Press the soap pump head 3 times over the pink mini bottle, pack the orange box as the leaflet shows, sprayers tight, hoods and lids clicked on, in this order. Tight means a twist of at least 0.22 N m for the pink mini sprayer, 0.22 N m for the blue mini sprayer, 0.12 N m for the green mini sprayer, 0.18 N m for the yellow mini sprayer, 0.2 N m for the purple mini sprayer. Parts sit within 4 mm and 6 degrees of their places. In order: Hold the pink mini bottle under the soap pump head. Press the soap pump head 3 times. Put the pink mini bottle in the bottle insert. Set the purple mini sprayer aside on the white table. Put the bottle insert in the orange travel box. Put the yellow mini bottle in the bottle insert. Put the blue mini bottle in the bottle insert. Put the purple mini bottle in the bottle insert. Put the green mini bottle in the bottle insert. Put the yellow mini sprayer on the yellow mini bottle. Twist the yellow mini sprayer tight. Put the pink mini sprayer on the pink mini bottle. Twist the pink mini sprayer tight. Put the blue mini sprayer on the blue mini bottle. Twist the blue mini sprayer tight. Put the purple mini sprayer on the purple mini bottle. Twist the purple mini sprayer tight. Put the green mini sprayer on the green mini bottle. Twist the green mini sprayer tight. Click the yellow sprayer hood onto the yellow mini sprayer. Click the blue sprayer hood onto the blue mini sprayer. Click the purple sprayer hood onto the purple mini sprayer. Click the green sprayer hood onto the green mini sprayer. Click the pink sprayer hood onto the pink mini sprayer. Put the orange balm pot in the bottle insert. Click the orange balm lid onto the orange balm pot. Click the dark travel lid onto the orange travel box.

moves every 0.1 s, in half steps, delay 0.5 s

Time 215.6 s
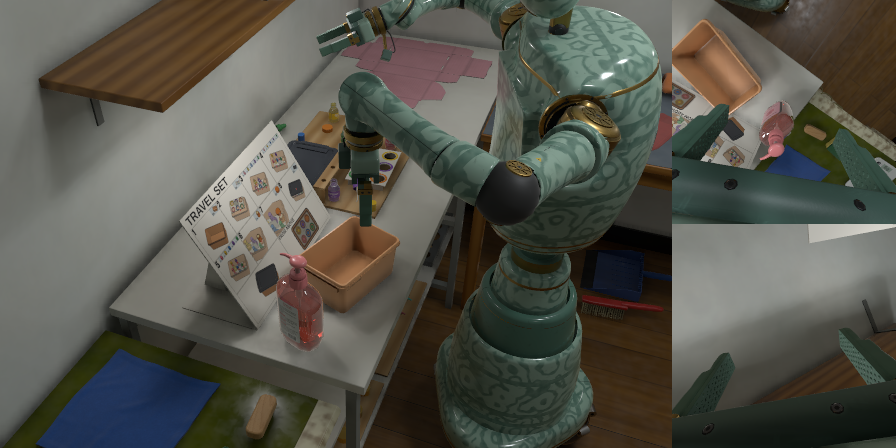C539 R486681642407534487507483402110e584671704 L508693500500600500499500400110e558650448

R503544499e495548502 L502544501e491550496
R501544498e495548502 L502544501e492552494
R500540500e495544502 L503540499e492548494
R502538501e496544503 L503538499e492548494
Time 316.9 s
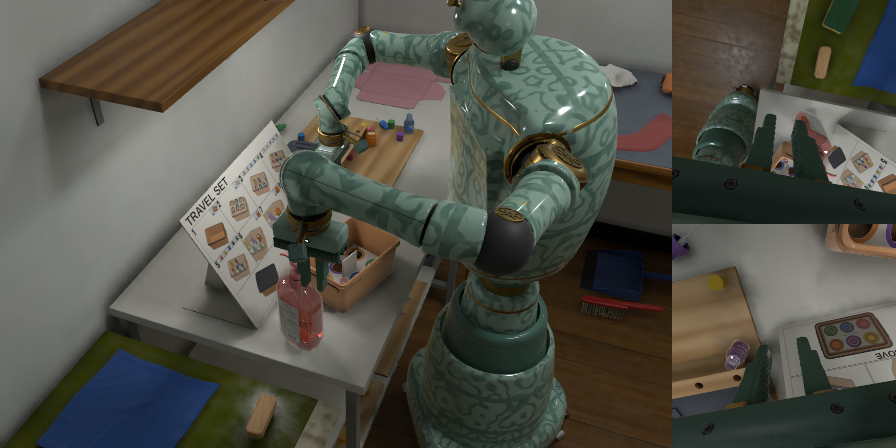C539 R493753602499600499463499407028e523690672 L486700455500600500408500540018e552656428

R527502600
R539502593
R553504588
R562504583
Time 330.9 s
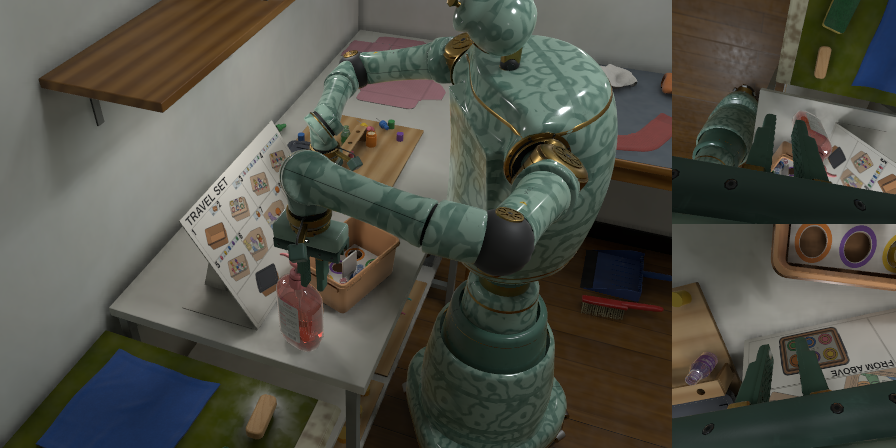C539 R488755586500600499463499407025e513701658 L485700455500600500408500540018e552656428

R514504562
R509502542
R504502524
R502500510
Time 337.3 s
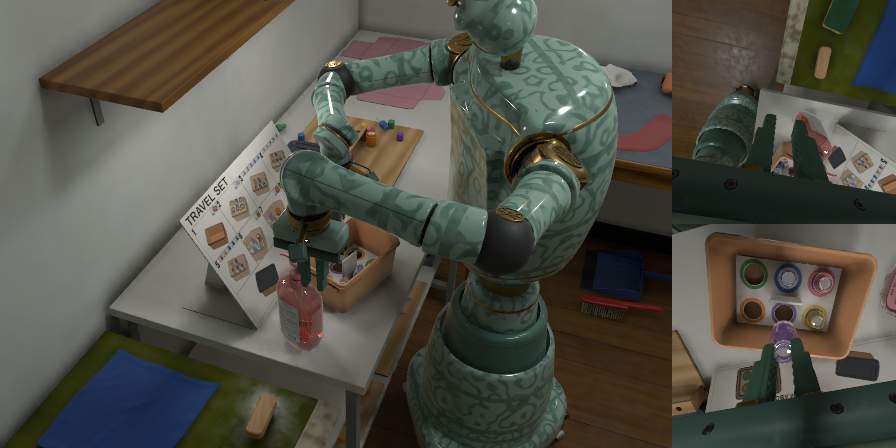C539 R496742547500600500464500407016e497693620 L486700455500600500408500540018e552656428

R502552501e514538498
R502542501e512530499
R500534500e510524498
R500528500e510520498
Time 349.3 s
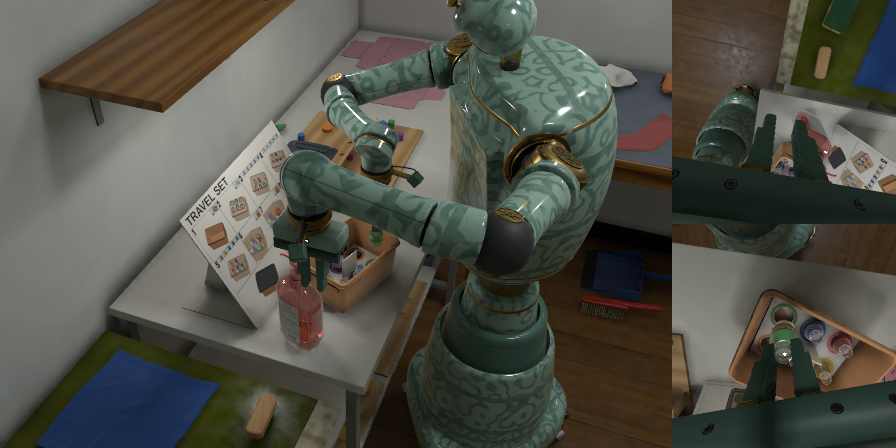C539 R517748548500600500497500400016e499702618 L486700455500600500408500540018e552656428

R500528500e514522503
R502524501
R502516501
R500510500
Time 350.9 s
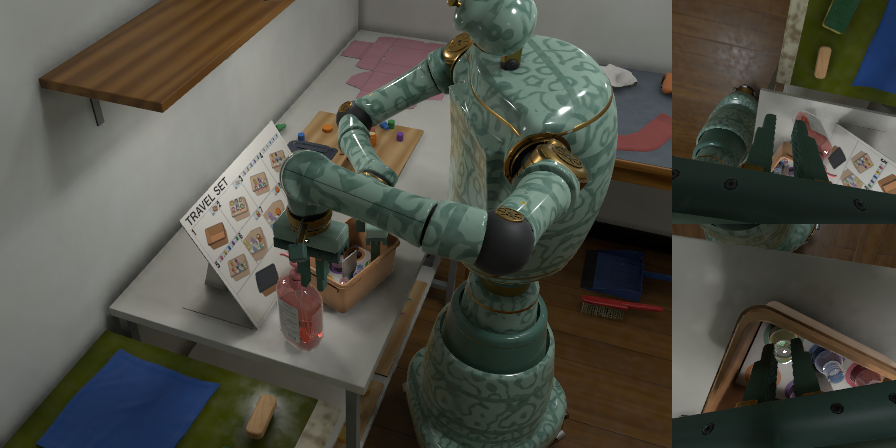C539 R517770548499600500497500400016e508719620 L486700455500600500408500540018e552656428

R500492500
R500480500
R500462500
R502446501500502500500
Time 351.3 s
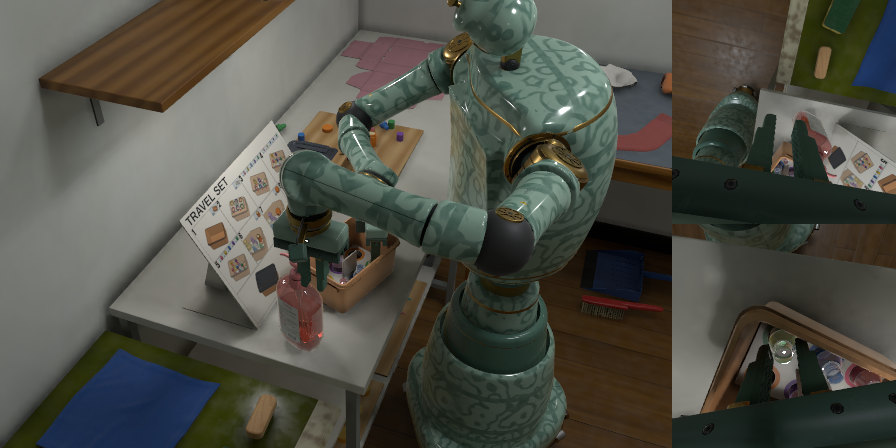C539 R517770548499600500497500400025e508719620 L486700455500600500408500540018e552656428

R501430503500506500500e474448494
R499422506501508498500e473440496
R495430520501512498500e476442513
R491446538500514500500e484450532
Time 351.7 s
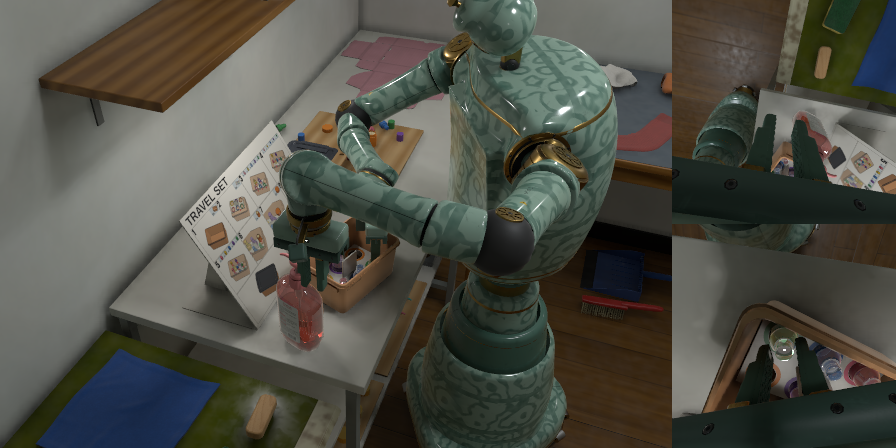C539 R517768548499600500498500400025e507718620 L486700455500600500408500540018e552656428

R484468561502516501500e497468561
R479488581503518499500e511484583
R475500592501518498500e524496601
R474506599500518500500e535500606
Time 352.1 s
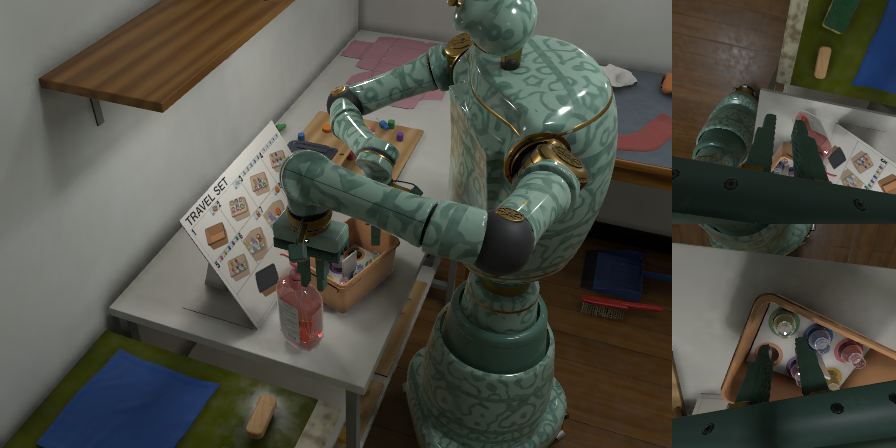C539 R517754548499600500494500400025e501707619 L486700455500600500408500540018e552656428

R473508600502520501500e544498606
R473508600502520501500
R473508600502518501500
R473508600501518498500
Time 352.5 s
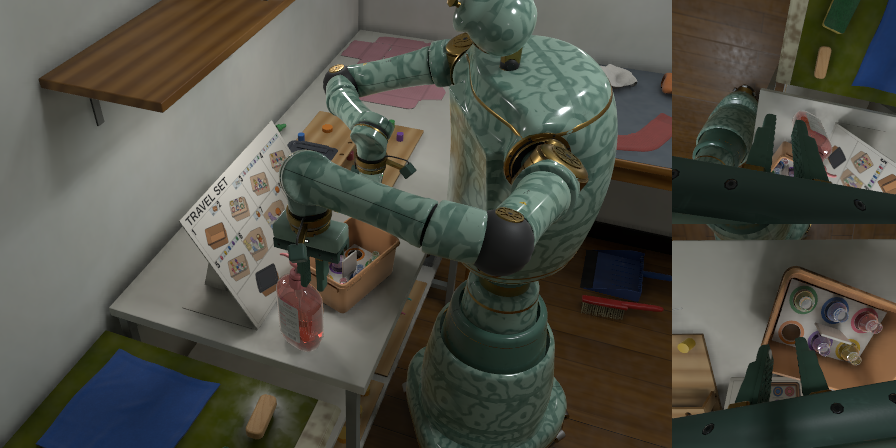C539 R514746560499600500482500402025e500700631 L486700455500600500408500540018e552656428

R472508600500518500500
R472508600502518501500
R472506600502518501500
R472506600502520501500
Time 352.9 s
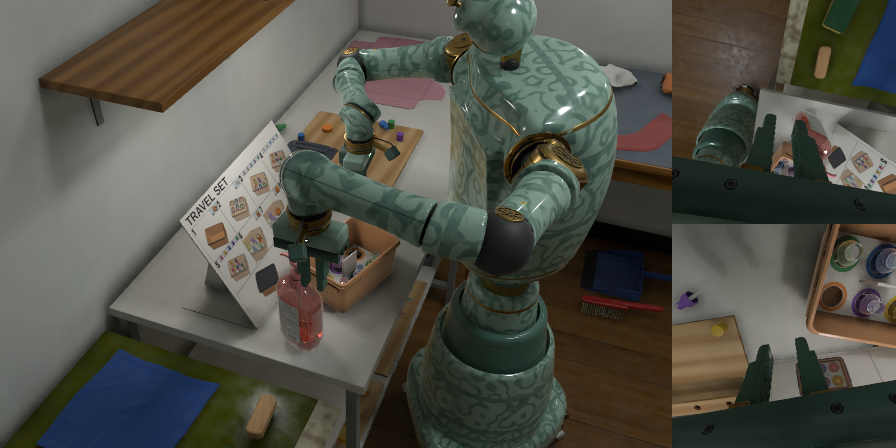C539 R507748585499600500466500406025e514698660 L486700455500600500408500540018e552656428

R472506598502520501500
R472506600502518501500
R472506600500518500500
R473508600500518500500
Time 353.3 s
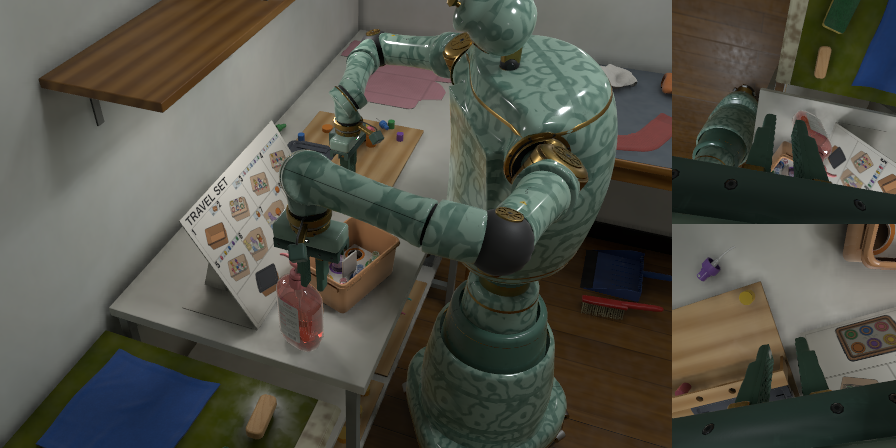C539 R501750607499600500454500411025e529694676 L486700455500600500408500540018e552656428

R472506598502518501500
R472506598502520501497
R477506598502520501500
R486508598500518500500
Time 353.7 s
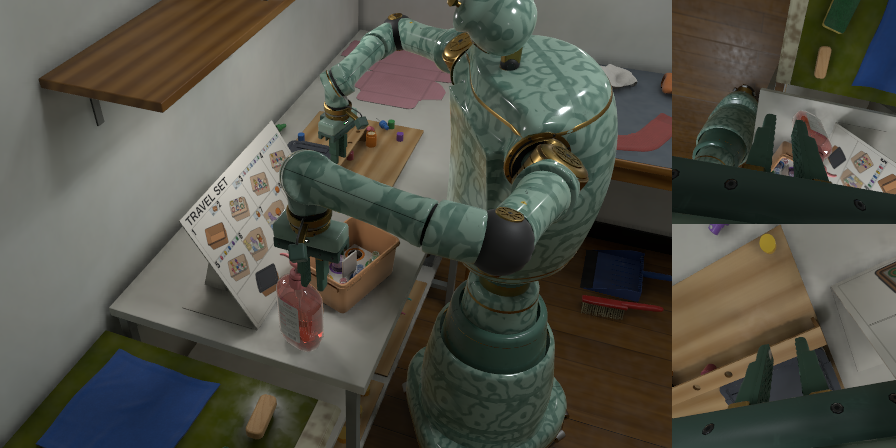C539 R495751626499600501443500418025e540689684 L486700455500600500408500540018e552656428

R503510595499518502500
R519510594501518503500
R536512591502518501500
R547514587502518501500
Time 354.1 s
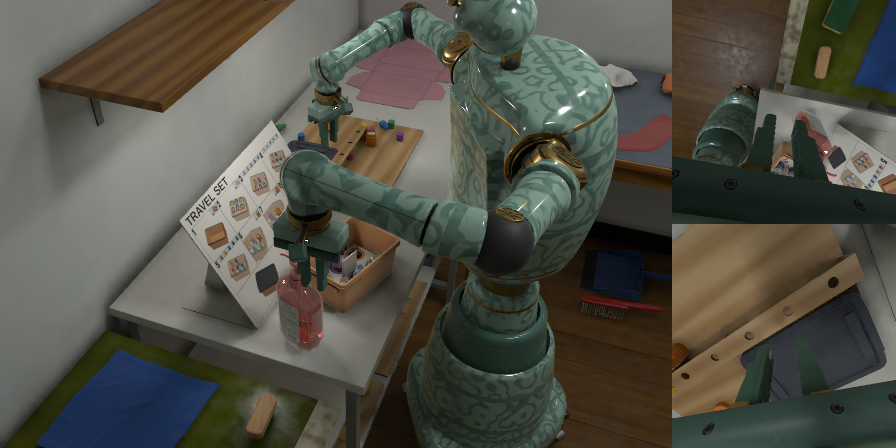C539 R489753651500600501430500428022e550683689 L486700455500600500408500540018e552656428

R551514587502520501500
R553514588500520500500
R552514590500518500500
R553514588502518501500
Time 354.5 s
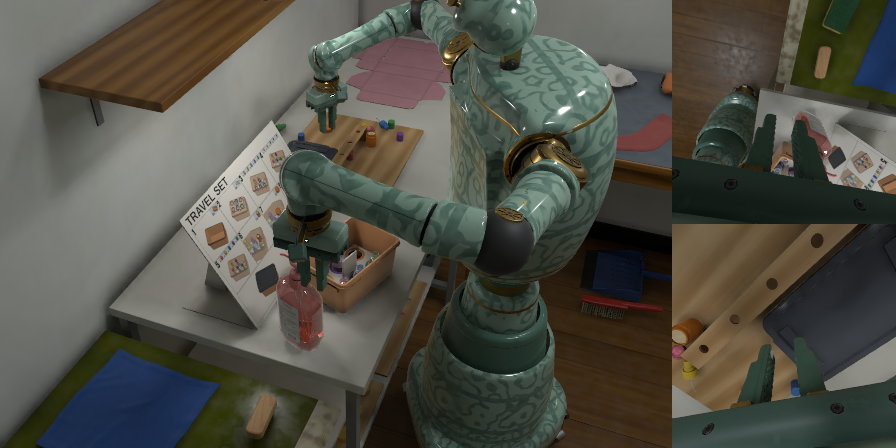C539 R490755669499600500422500437022e557679690 L485700455500600500408500540018e552656428

R549518582502518501500
R546522576500518500500
R535526561500514500500
R524528543500510500500
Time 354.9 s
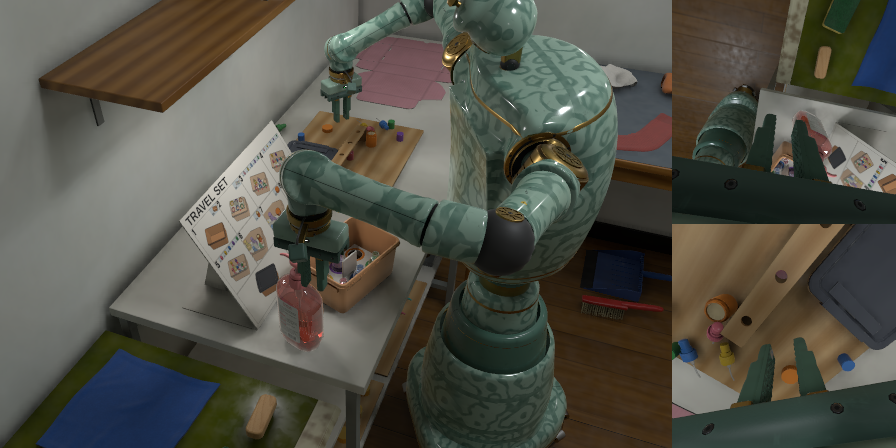C539 R501759688499600501414500449022e566672692 L486700455500600500408500540018e552656428

R514526522500508500500
R507520508
R502512501
hold
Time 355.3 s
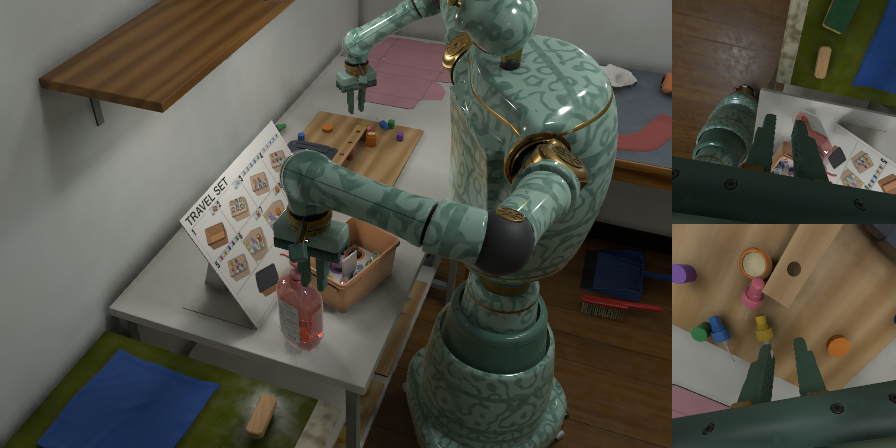C539 R512763706499600501408500461022e571668692 L486700455500600500408500540018e552656428

hold
hold
hold
hold
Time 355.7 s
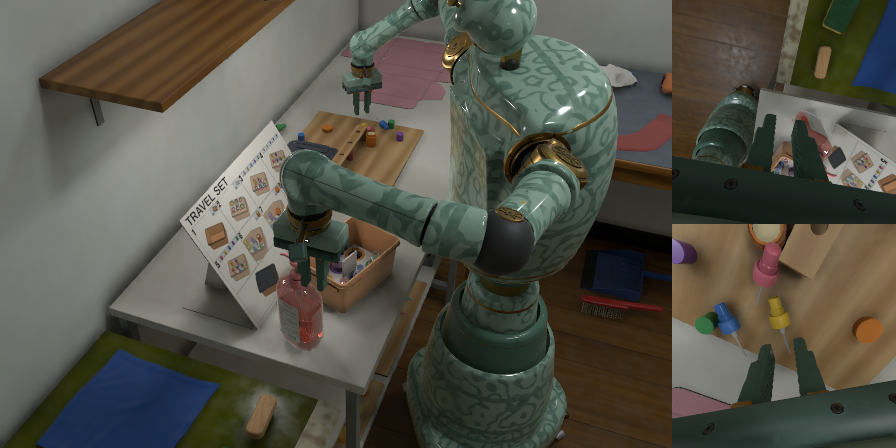C539 R515768713499600501406500466022e570669692 L486700455500600500408500540018e552656428

hold
hold
R500504500
R500510500
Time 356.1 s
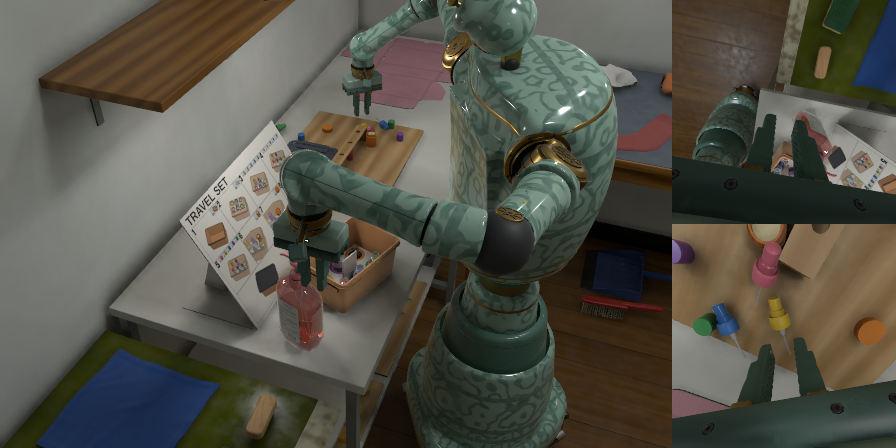C539 R515769712499600501406500467022e570670692 L486700455500600500408500540018e552656428

R500520500498498499500
R502526501
R502530501
R502532501
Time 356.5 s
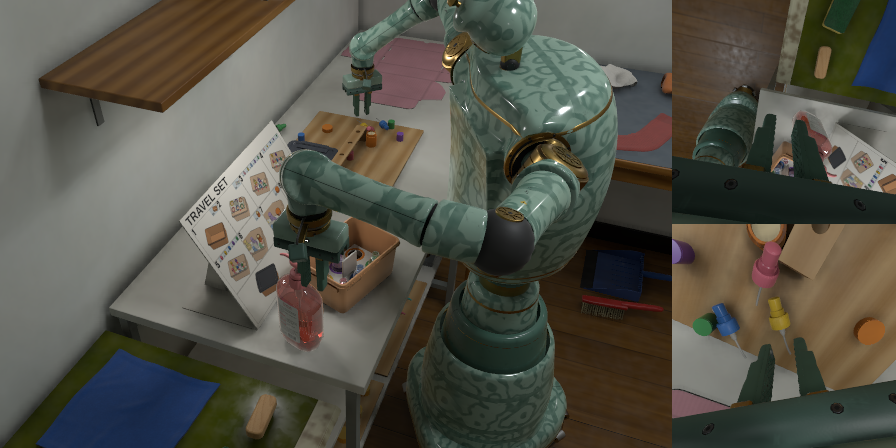C539 R515769712499600501406500466022e570670692 L486700455500600500408500540018e552656428

R502528501
R500522500
R500512500
R500506500
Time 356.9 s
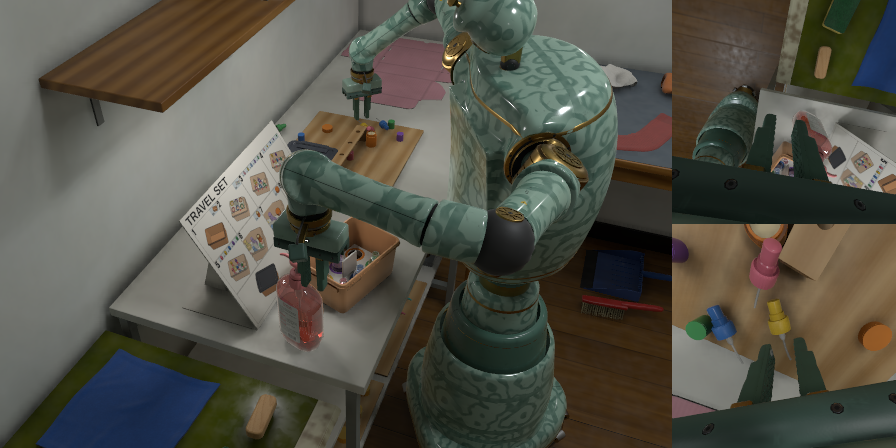C539 R515773713500600500406500466022e568672692 L486700455500600500408500540018e552656428

hold
hold
R500500500500498500478
hold
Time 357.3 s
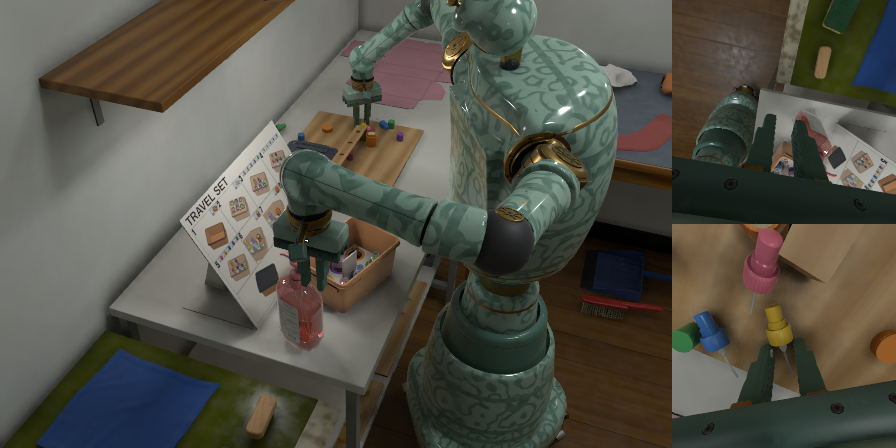C539 R515779713500600500406500466022e565675692 L486700455500600500408500540018e552656428

hold
hold
hold
hold
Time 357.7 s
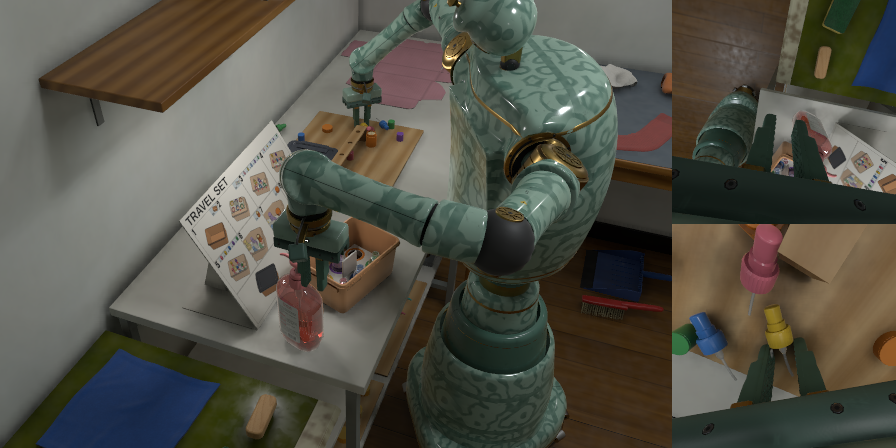C539 R515780713500600500406500466022e565676692 L486700455500600500408500540018e552656428

R501488498 L501502507500490500503
R501476498 L501504516500478500504
R501458498496502500500 L502508528500462500500
R501442498493502501500e529476501 L500512540500444500500
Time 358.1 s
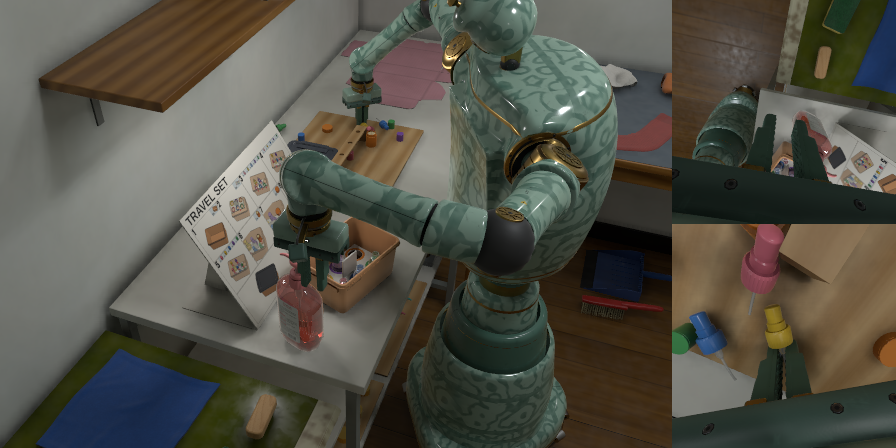C539 R515780713500600500406500465006e564676692 L486700455500600500408500540018e552656428

R499434484488502501500e533478501 L500514551499430502500
R496438467484504501500 L501516558497420501504
R492452443478506500500 L502518559498416499500
R489468421475508501500 L502518561500416500500
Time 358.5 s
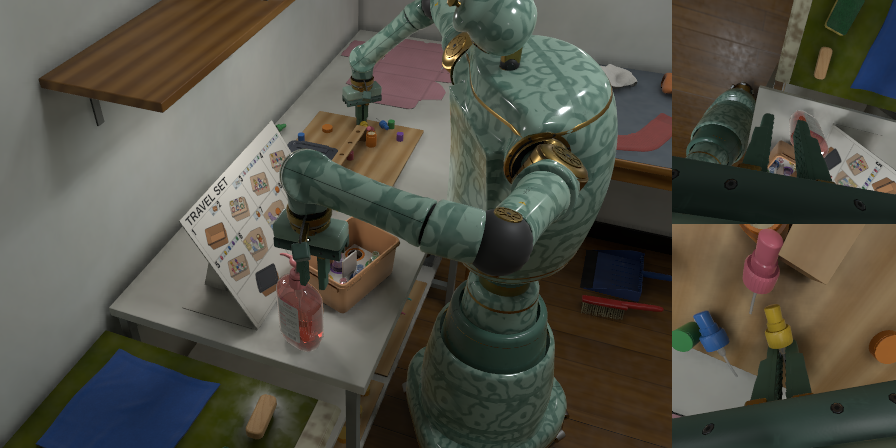C539 R515777712500600500406500465006e567673692 L486701458500600500404500529022e551657429

R486480402473508500500 L502518561499416502500
R485486390472508502500 L500518560499416502505
R484490387470508501500 L500518560499414502500
R484490387471508499500 L502518561499414502500
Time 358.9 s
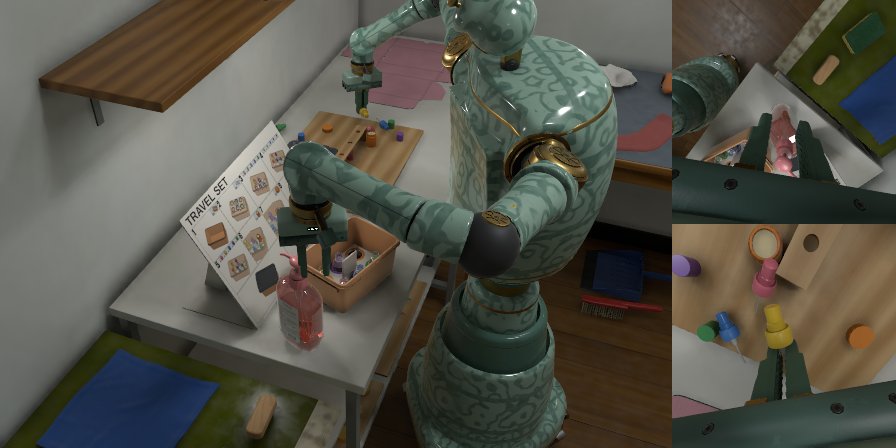C539 R515765709499600493406496467006e572669692 L486704468500600499402500483026e547659431

R484490387471506499500 L502518561501416503500
R484490387471506499500 L502520561502416501504
R484490387471508499500 L502520561500416500500
R485490390471508499500 L500518560499416502500
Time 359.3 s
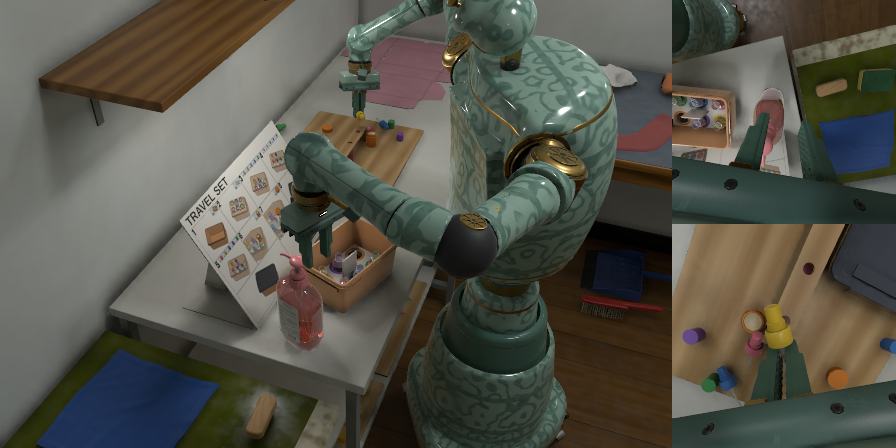C539 R511760689496597475404490474006e574667692 L486708481500600499431500428031e541663435

R485488390471508499500 L499518562499414502500
R484488387472506498500 L502518561500414500504
R484488387472506498500 L502518561500416500500
R485488390472506498500 L502518561500416500500
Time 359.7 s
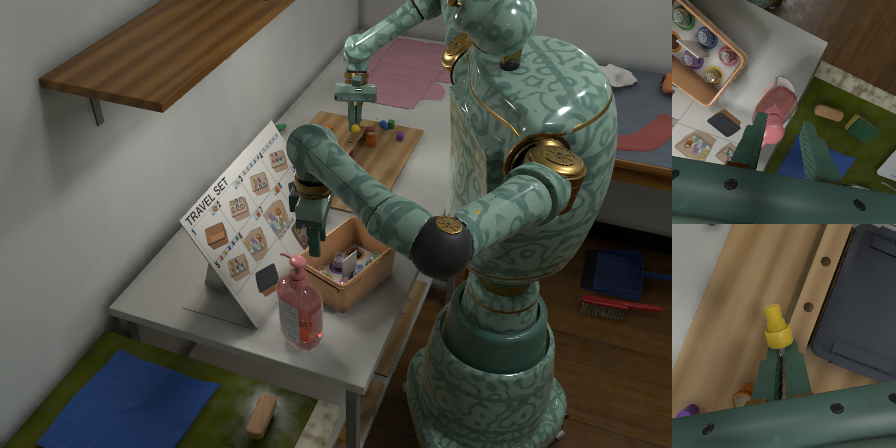C539 R507757662494588454403485483006e571669692 L486713496500600500496500400035e531670442

R485488390472506498500 L501518563499414502500
R485486390472506498500 L500518560499416502505
R484486392472506498500 L500518560502416501500
R484486392472506498500 L502518559500418500500e479524548
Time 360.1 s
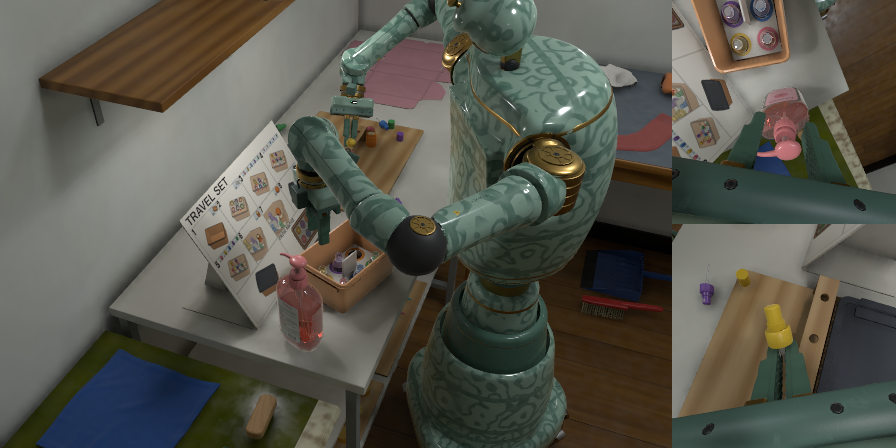C539 R503755638493577437402483491006e565674692 L486717510500600500557500418039e524676451

R484486392472506498500e449544482 L501516554499426502500e483510543
R484486392472506498500e445544476 L501514547499436502500e486508538
R484486392473506496500e445552471 L502510532500454500500e491506527
R485488390473504496500e450566465 L500506518502472501500e496498513
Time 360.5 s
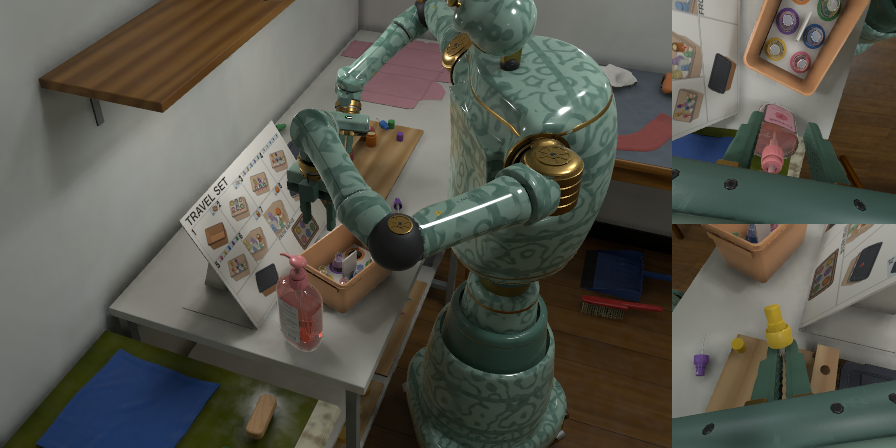C539 R500752617491565425401484498006e559680691 L486721521500600500592500461044e520681459

R484486392473504496500e458578458 L500502509502486501500
R485486395473504496500e468588451
R485486395473504496500e474596443
R483486394473504496500e480598432
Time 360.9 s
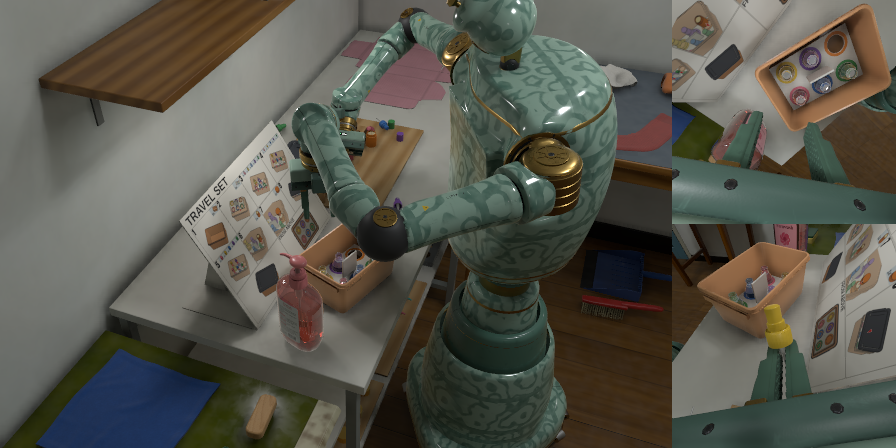C539 R496750594489549413401486505006e548689687 L486725533500600499599500516044e516685469

R483486394473504496500
R484486396473504496500
R485488408475504497500e494578417
R487490422479502497500e503568421
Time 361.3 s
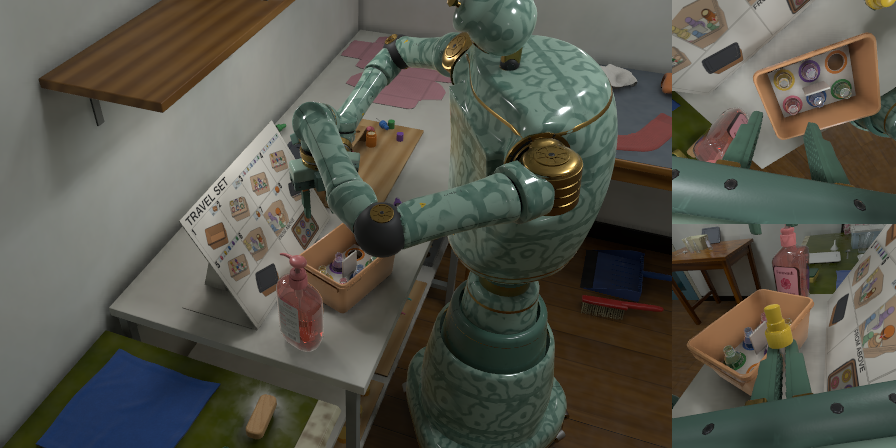C539 R492747570489531406401491509006e538705678 L486726536500600500596500529044e515685470

R491494445486502497500e504544442
R495496464490502497500
R500498482
hold
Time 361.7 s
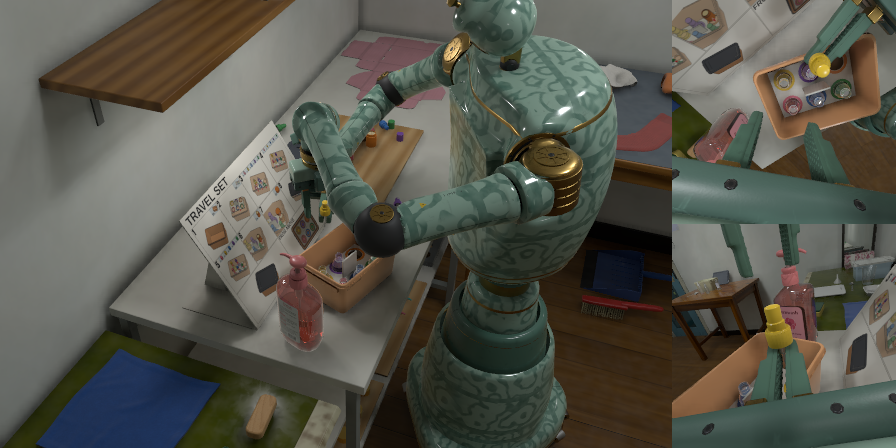C539 R488743545488510401401497512006e533728658 L486726536500600500596500529044e515685470

R500500500
hold
hold
hold
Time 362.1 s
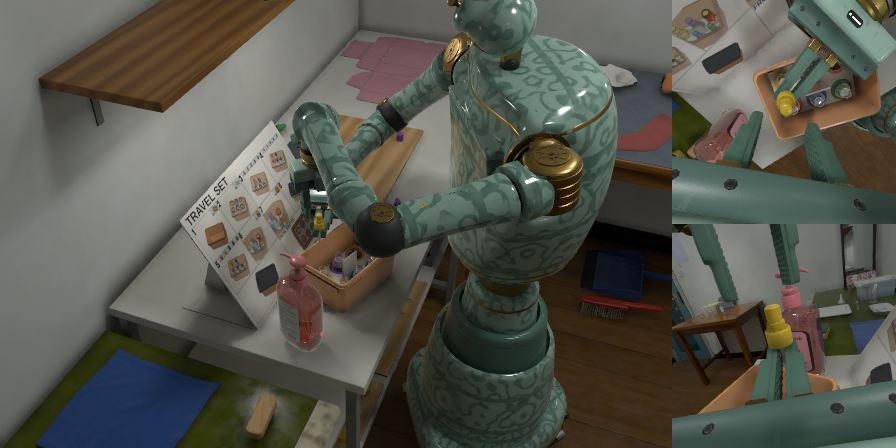C539 R486742534487500401401500513006e534735649 L486726536500600500596500529044e515685470

hold
R502500501
hold
hold
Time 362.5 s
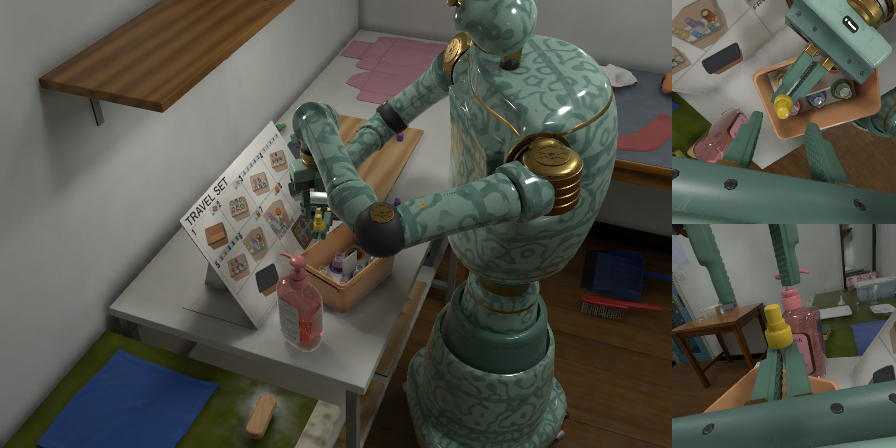C539 R486742534487500401401500513006e533735649 L486726536500600500596500529044e515685470

hold
L499502502
L497506505498500499500
L496516507
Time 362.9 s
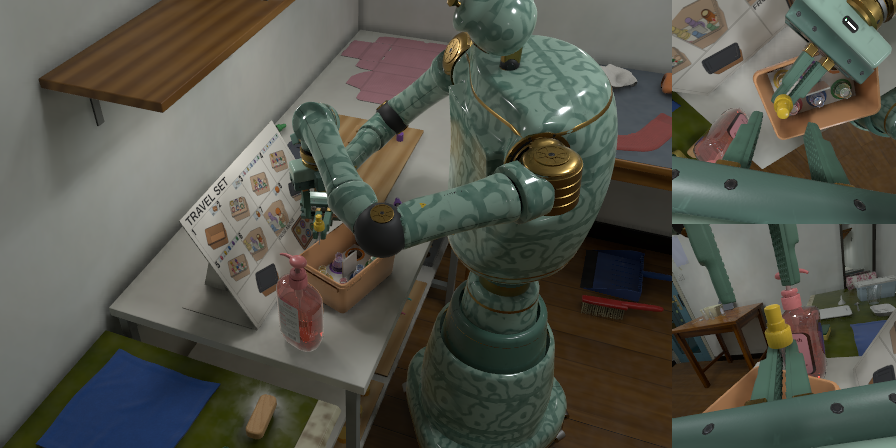C539 R486742534487500401401500513006e534735649 L486726536500600500596500529044e515685470

L496524509498500499500
L496532507
L500534504
L502530501500500500500
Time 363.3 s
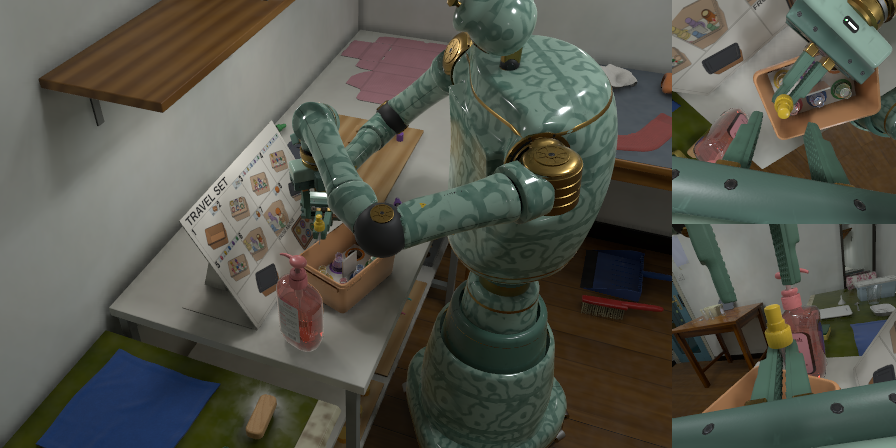C539 R486742534487500401401500513006e534735649 L486726536500600500596500529044e515685471

L502524501
L500516500
L500508500
hold
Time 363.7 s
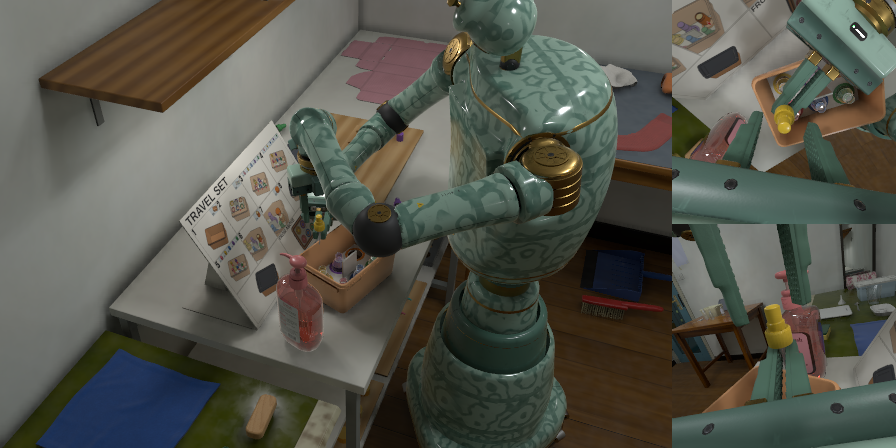C539 R486742534487500401401500513006e534735649 L485731538501600499596499529044e515687473

L503500499
L503500499500500500460
L500500500500500500460
L500498500500500500460
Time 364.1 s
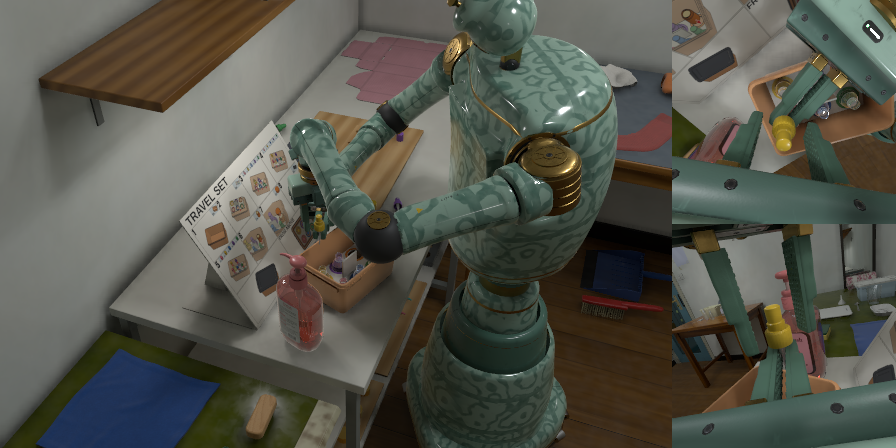C539 R486742534487500401401500513006e534735649 L485737538501600499596499529044e515691473

L500498500500500500490
L502498501500500500490
L500500500500500500490
hold
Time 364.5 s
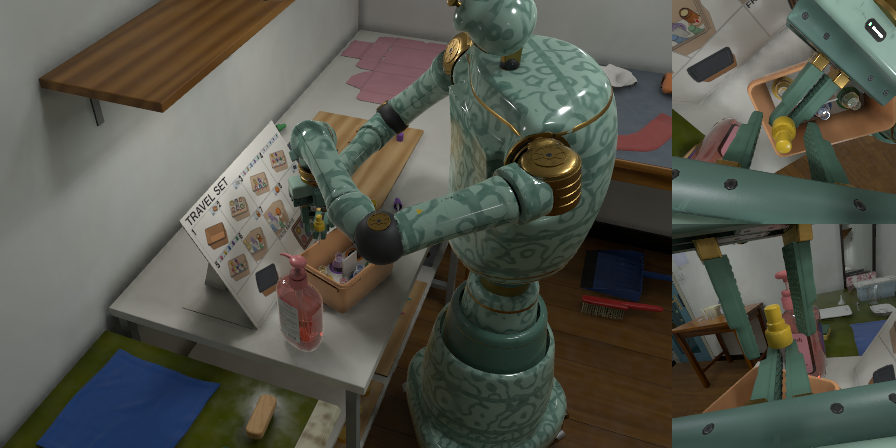C539 R486742534487500401401500513006e534735649 L485737538501600499596499529042e515691473

hold
hold
hold
hold
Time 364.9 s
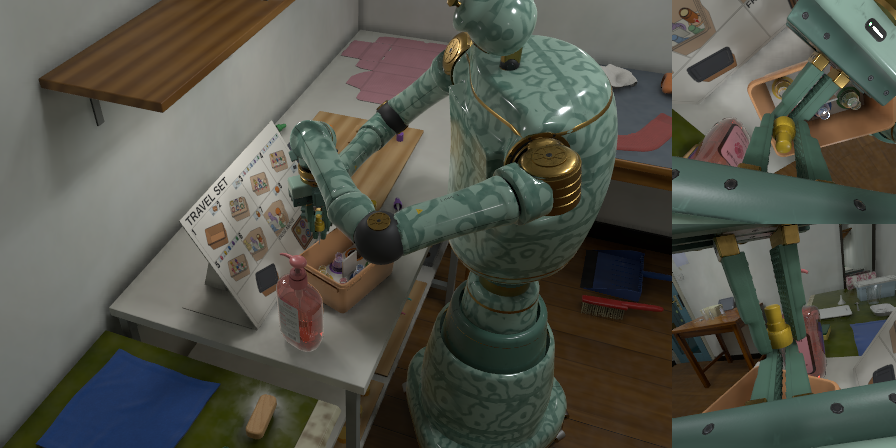C539 R486742534487500401401500513006e534735649 L485737538502600499596499529023e515691473

R503498499499500502516
hold
R502500501500500500500 L502498501
hold
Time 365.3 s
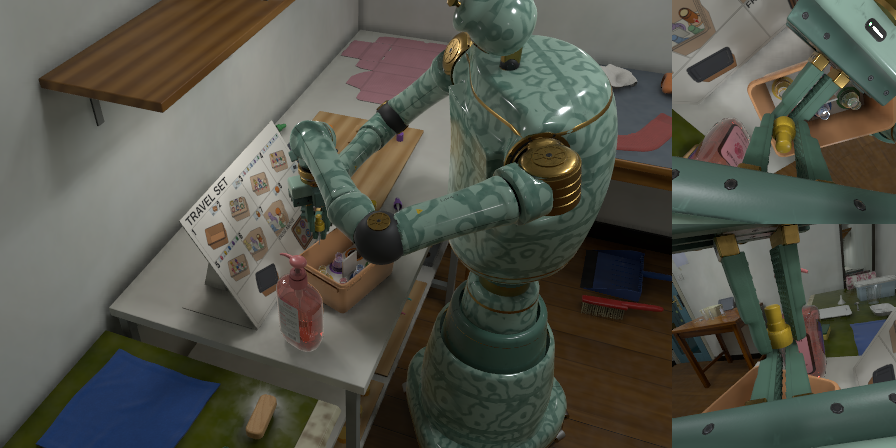C539 R486742534487500401401500513006e534735649 L485737538502600499596499529023e515691473

R500500504
R500498509
R504498520500500500509
R507498532
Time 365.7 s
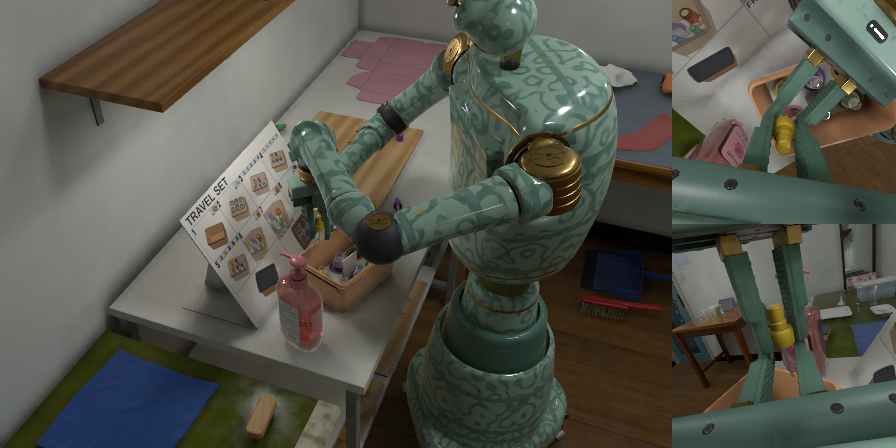C539 R486742534487500401401500513022e534735649 L485737538502600499596499529023e515691473

R509498546500500500515 L502502501
R508500557e536500535 L501506498
R511500565500500500513e546504533 L501514498
R510500571e550500535 L502524496502500501500
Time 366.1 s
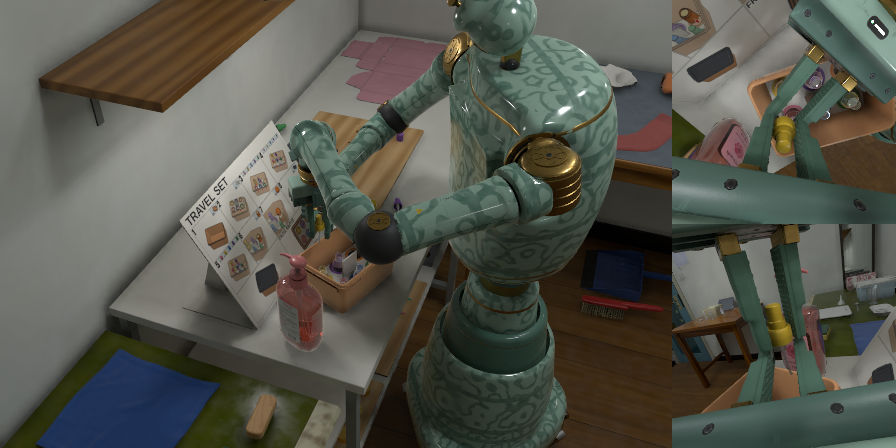C539 R486742535487500401401500513022e534735649 L485737538502600499596499529023e515691473

R510498571499498502500e546496533 L503532495
R510498563e541496526 L503538495501500503500
R506498547e534498517 L503538495
R505498531e525502508 L504536497
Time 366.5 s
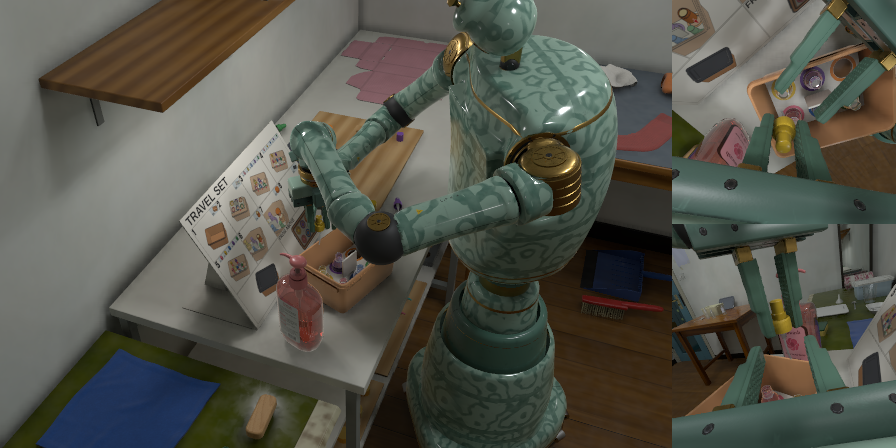C539 R488742546487500401401500513055e542734658 L485738538502600499596499529023e515692473

R503500517 L504528497
R501500507 L501518498502500501500
L501510498
hold
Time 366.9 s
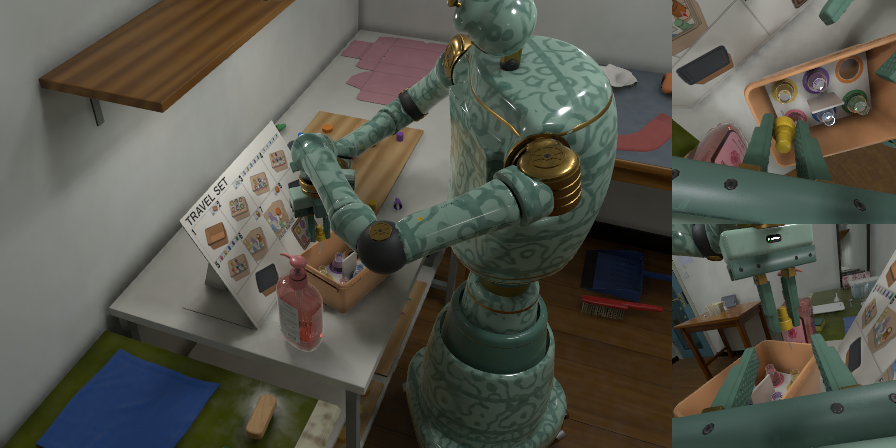C539 R489742560487500401401500513055e550733664 L485745537501600500596499529023e517696472

hold
hold
L500502500
L502506501
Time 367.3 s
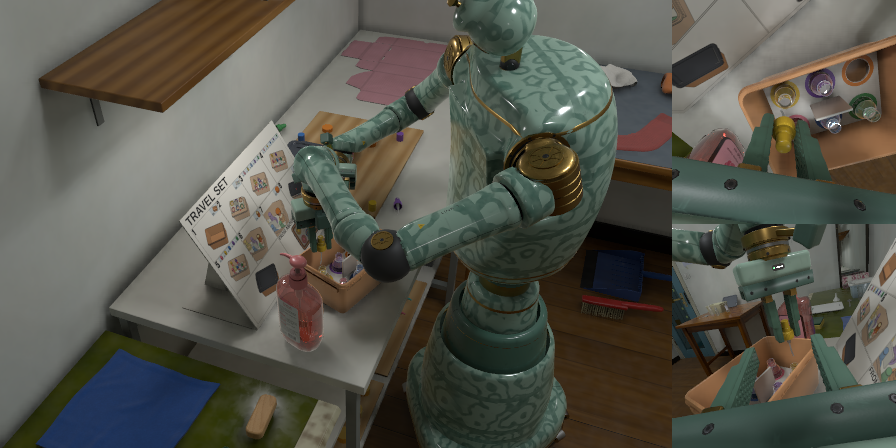C539 R490742565487500401401500513055e553733665 L486751536500600500596500529023e518701471

L503514504
L501520503
L501528503
L502534501e503512504
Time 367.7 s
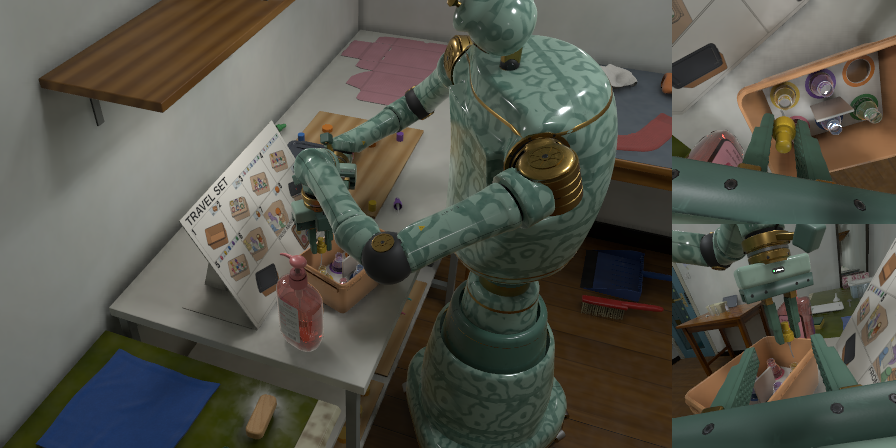C539 R490742565487500401401500513055e553733665 L486752536500600500596500529023e518701471

L502536501e502506501
L502536501
L502532501
L501530498
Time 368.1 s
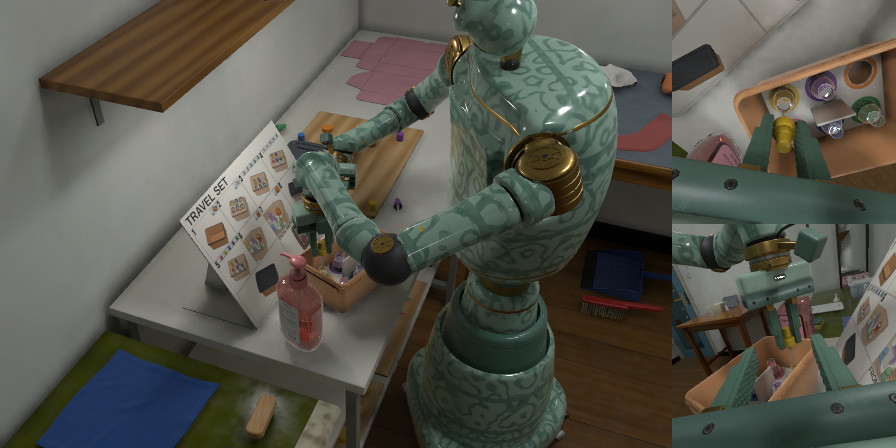C539 R490742565487500401401500513055e553733665 L486755537500600500596500529023e519703472

L500524500
L502518501
L502512501
L501510498500508500500
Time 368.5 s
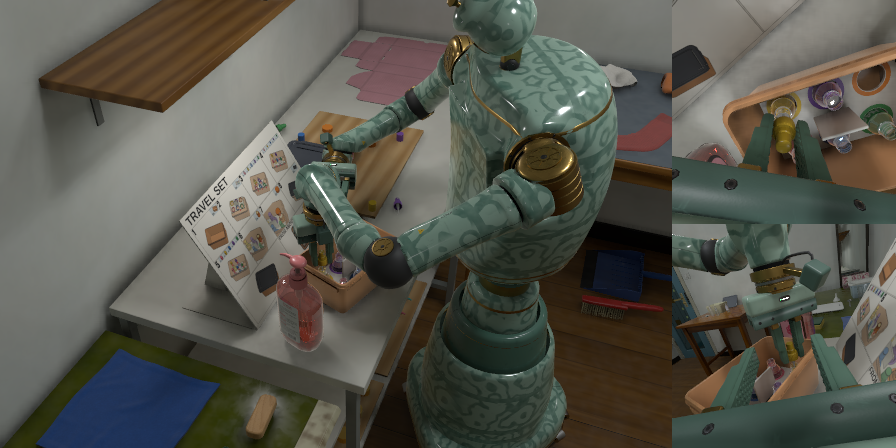C539 R490742564487500401401500513055e553733665 L486763537500600500596500529023e520705472

L501510498500544500500
L501512498500584500500
L501512498501604498500
L501512498501608498500
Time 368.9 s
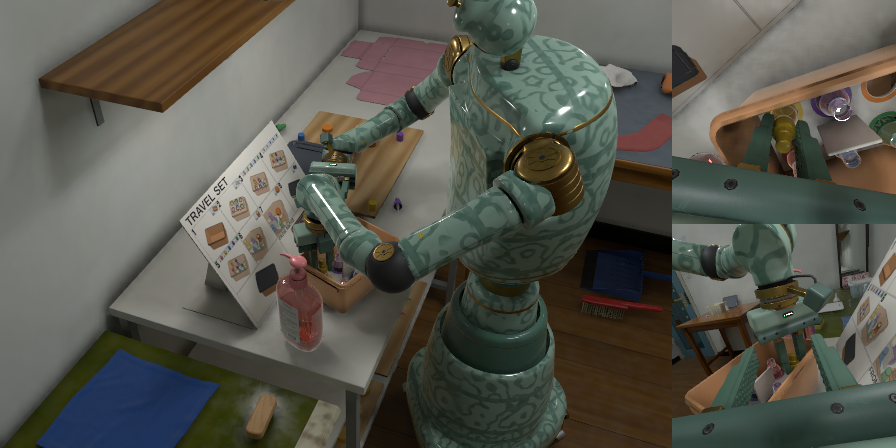C539 R490742564487500401401500513055e553733665 L486768537500600500596500529023e521708473

L501512498500608500500
L501512498500608500500
L501512498501608498500
L501512498501608498500
